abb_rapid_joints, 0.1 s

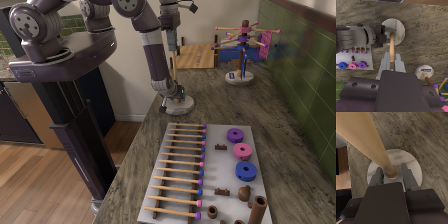R joints -10 56 44 76 -73 -43 6, 426 27 53, 13 69 -71, 98 -19 0, 46. L joints -24 26 14 100 0 41 -167, 425 27 287, 0 0 -100, 19 98 0, 13. Torso joints 936. Base. Camera 537 -739 508, -18 80 -57, 98 14 -11
T_ROB_R: MoveAbsJ [-10.4,56.0,43.5,75.6,-73.3,-43.4,6.1], vmax, fine, tool0;
T_ROB_R: g_MoveTo 45.7;
T_ROB_L: MoveAbsJ [-24.1,25.6,13.6,100.1,-0.3,40.8,-166.5], vmax, fine, tool0;
T_ROB_L: g_MoveTo 13.0;
Set_torso [936.5];
Set_base [0.0,0.0,0.0];

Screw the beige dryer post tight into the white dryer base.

T_ROB_R: MoveAbsJ [-10.3,56.0,43.5,75.6,-73.4,-43.4,6.2], vmax, fine, tool0;
T_ROB_L: MoveAbsJ [-24.0,25.9,13.6,99.7,-0.3,40.9,-168.9], vmax, fine, tool0;
T_ROB_L: g_MoveTo 26.0;
Set_base [0.2,0.1,0.0];
